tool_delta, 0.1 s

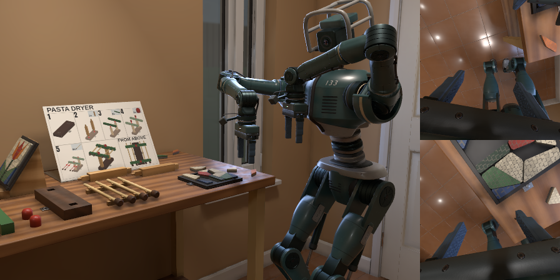R 129 312 1431, 0 100 0, -30 0 95, 90. L 288 232 1387, 1 100 0, -17 0 99, 90. Base. Camera 405, 0 17 99, 100 0 0

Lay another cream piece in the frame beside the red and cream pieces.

R500500500 L500500500 B504469500
